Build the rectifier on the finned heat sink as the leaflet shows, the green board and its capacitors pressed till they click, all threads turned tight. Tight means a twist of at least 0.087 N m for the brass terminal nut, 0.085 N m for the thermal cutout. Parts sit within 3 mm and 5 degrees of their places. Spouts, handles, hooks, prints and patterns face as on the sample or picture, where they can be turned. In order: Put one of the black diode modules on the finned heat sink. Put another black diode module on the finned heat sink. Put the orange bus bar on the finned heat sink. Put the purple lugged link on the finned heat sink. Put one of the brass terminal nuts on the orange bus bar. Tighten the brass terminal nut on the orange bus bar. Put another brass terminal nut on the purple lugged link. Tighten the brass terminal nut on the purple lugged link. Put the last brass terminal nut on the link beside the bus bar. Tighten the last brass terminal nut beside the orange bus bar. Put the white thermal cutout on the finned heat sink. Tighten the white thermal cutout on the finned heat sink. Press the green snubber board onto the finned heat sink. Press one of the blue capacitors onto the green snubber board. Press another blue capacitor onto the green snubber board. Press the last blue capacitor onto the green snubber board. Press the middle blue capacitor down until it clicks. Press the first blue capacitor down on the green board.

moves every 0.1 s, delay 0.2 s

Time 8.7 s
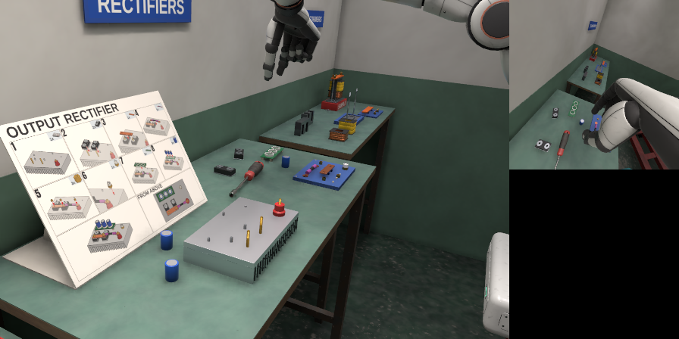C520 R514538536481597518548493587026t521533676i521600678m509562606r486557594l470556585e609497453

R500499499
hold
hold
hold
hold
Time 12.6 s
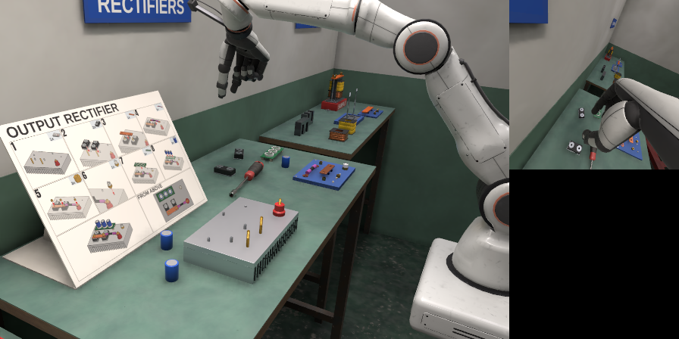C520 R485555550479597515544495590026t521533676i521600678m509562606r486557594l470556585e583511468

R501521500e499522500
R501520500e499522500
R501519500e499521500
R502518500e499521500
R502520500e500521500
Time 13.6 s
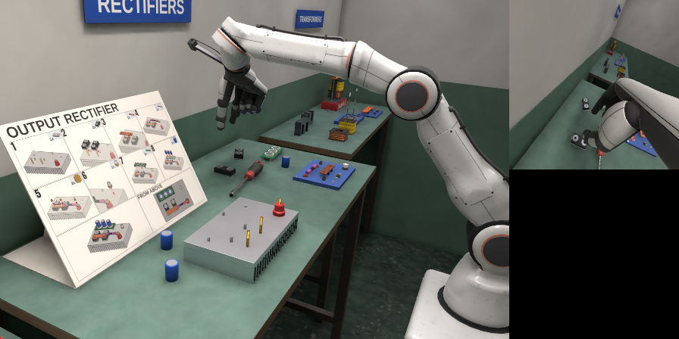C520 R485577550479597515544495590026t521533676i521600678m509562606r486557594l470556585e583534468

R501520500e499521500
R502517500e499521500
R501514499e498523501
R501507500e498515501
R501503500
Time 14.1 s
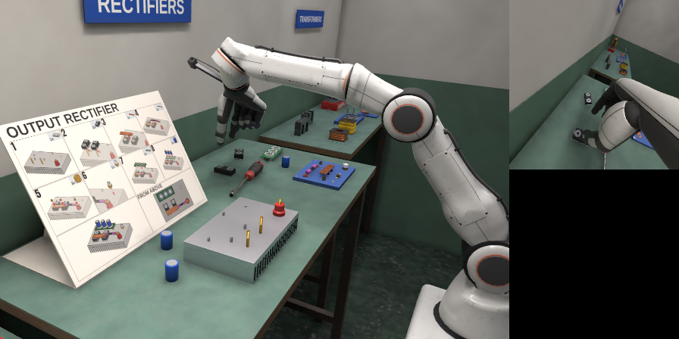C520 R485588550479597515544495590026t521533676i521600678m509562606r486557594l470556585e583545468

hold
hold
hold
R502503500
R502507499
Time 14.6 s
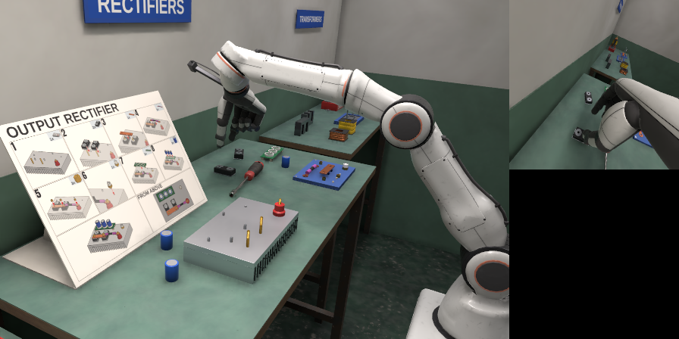C520 R485589550479597515544495590026t521533676i521600678m509562606r486557594l470556585e583549468

R502512499
R502515499
R502519499
R501520499
R501517500
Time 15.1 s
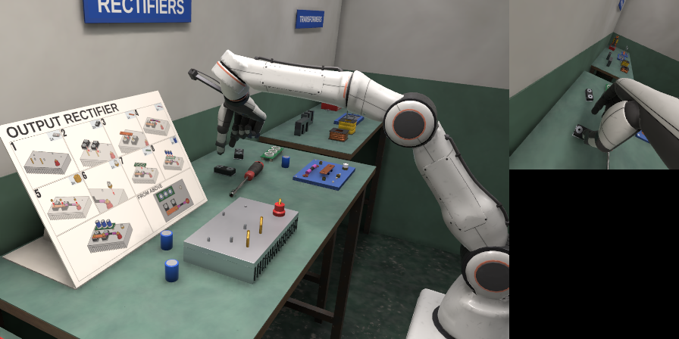C520 R485595549479597515544495590026t521533676i521600678m509562606r486557594l470556585e584548468

R501513500
R501509500
R501507500
R501505500
R501504500
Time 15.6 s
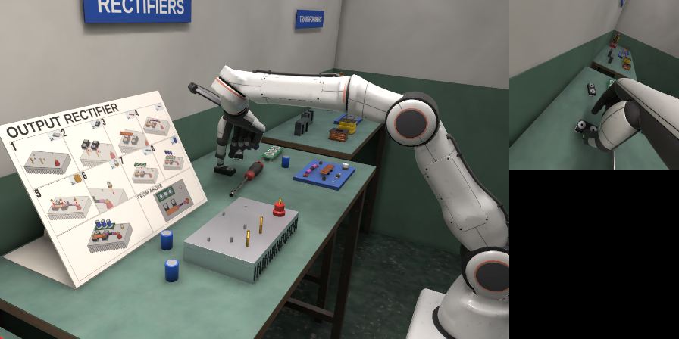C520 R485603549479597515544495590026t521533676i521600678m509562606r486557594l470556585e585547468

hold
hold
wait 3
R502503500
R502507500500499500500
R502510500
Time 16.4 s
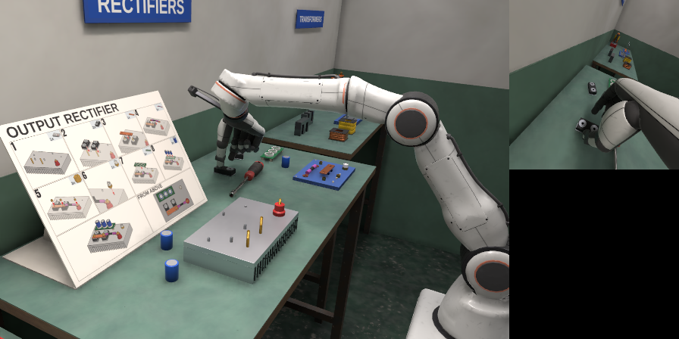C520 R485605549479597515544495590026t521533676i521600678m509562606r486557594l470556585e585547468

R502510501
R502512500
R501511500
R501509500
R501509500
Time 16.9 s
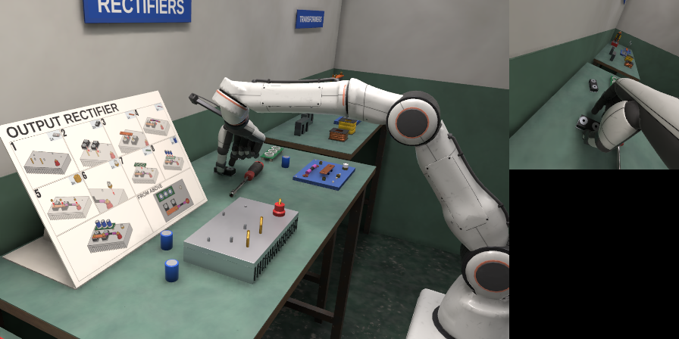C520 R486611550479597515543495590026t521533676i521600678m509562606r486557594l470556585e585547467

R501511500
R501512501t500498501
hold
Rt499497501
hold
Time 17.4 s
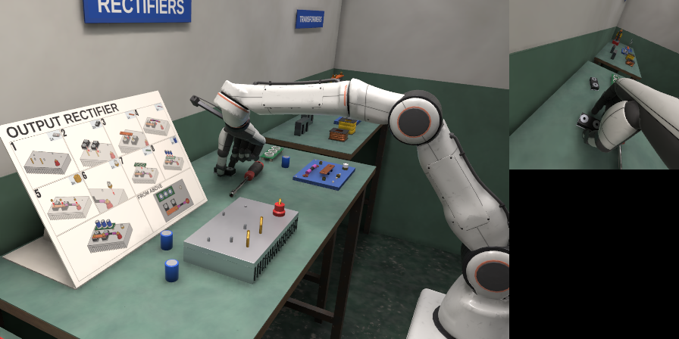C520 R486612549477596514543497590025t522535676i521600678m509562606r486557594l470556585e586546467

hold
R498505498t498497501
R497500496t499499501i500496500
R497498496t499502501i500494500
Rt500503501i500494500
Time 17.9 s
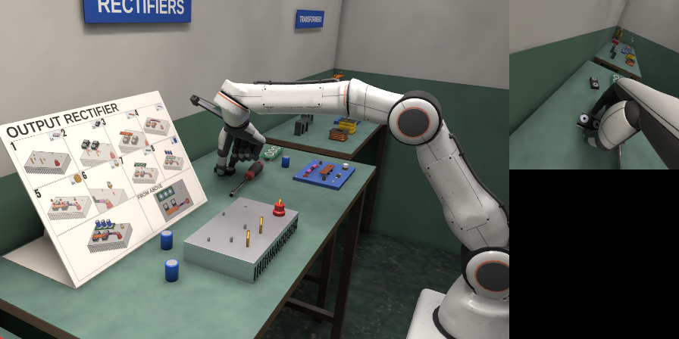C520 R486612549478597514543497590023t521536676i521600678m509562606r486557594l470556585e586546468

Rt500505500i500493500
Rt500506500i500494500
Rt500506500i500493500
Rt500505499i500498499
Rt500502499i500496499
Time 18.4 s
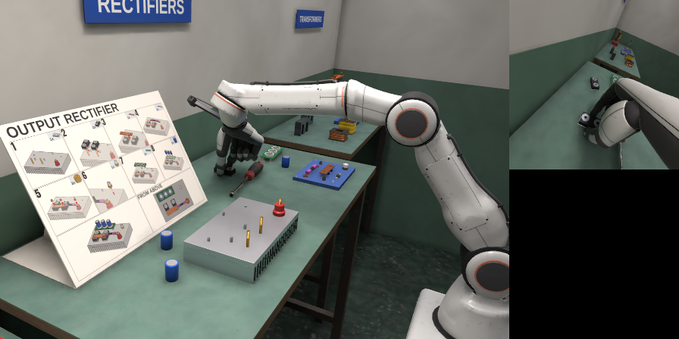C520 R485611548479597515543496590014t521541677i522591679m509562606r486557594l470556585e585547467

Rt501511497i502487496m500500497r500500498l500500498
Rt502521494i504477493m500499495r500500496l501500496
Rt503529491i505472490r500500496
Rm500500495r500500496l501501496
Rm500500495r500500496l501501496
Rr500500496
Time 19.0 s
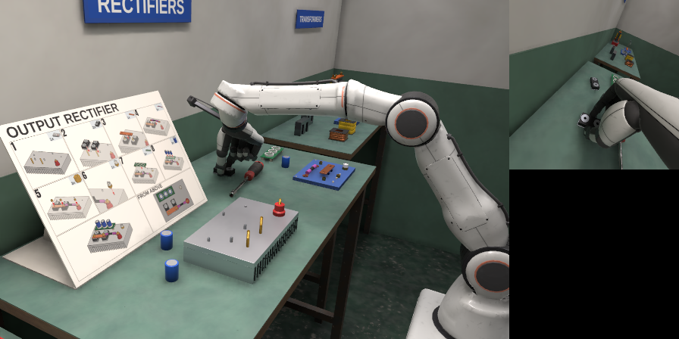C520 R485611548479597515543496590011t521542677i523587678m509561602r486557590l470556581e585547467

Rm500500496r500501496l500501497
Rm500500496r500501496l500501497
hold
Rm500500496r499501497l500501497
hold
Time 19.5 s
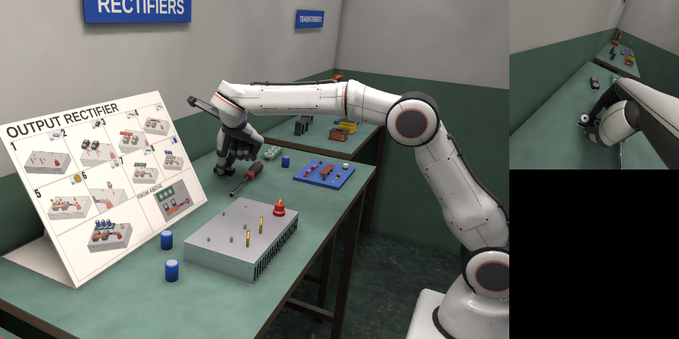C520 R485611548479597515543495590010t521543677i524587678m509562595r487557584l470558576e585547467

Rt504528491m500501497r499502498l500501498
hold
Rm500502498r500502498l500501499
hold
R501498500
R501495500
R501490500
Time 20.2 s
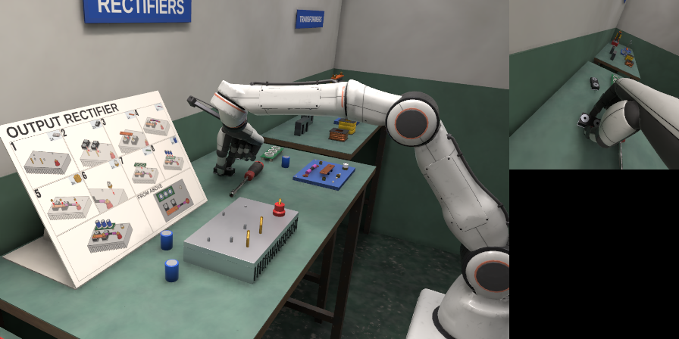C520 R485611548479597515543495590011t521543677i524587678m509564589r486560580l469560572e585547467

R501484498
R502480494
R503475484
R504472474
R505472462
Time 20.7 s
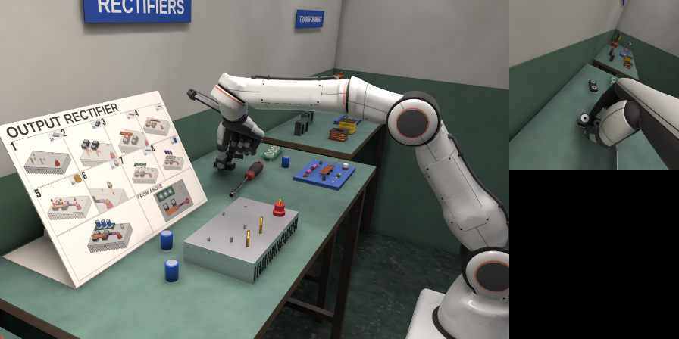C520 R485606547479597515543495590012t521543677i524587678m509564589r486560580l469560572e585546467

R506476455
R506480451
R507483449499501500500
R507486448t505528491r499501500
R507488447
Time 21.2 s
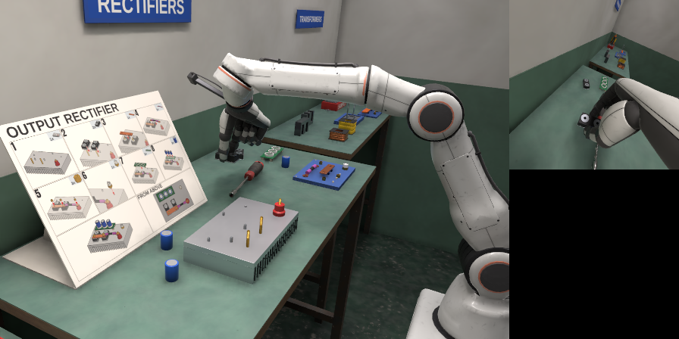C520 R488592527478596516543495590012t521543677i524587678m509564589r486560580l469560572e592541458

R506489447499501499500
R507491447
R507493447
R507493447
R507495447499501500500
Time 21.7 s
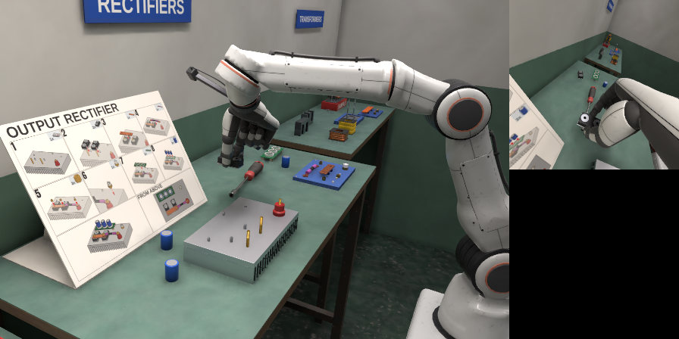C520 R491586499479596516545495589012t522543677i524587678m509564589r485561580l469560572e598537449

R507496447
R507497446
R507497446
R506499446
R506500447
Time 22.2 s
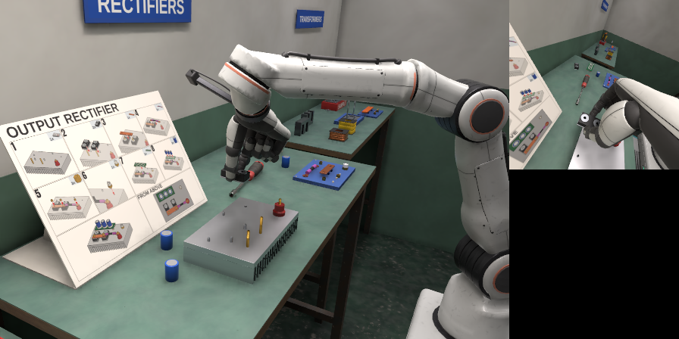C520 R495583470478596517546495589012t522543677i524587678m509564589r485561580l469560572e601536442

R506502449498501499500
R506503453
R505505461
R504505469
R503506478
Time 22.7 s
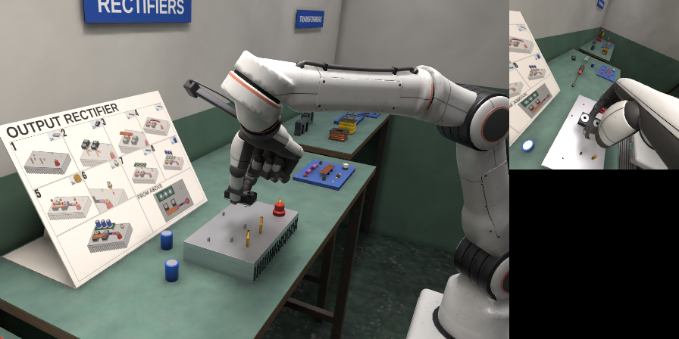C520 R499584442479596516547495588012t522543677i524587678m509564589r485561580l469560572e599537434

R502506486
R502507492
R501507497
R501506500
R501504501500500500500
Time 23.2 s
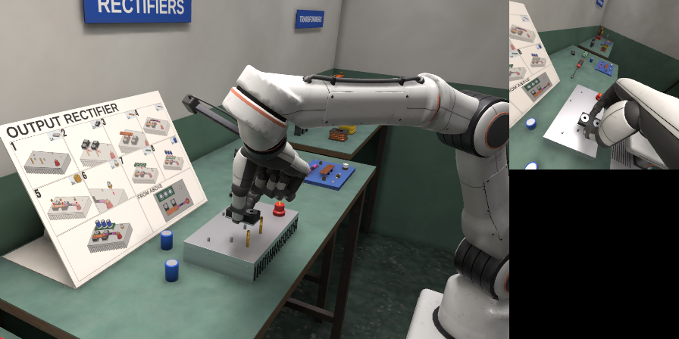C520 R500587431479597516547495588012t522543677i524587678m509564589r485561580l469560572e597539431

R501502501
hold
hold
hold
Rt505528491
hold
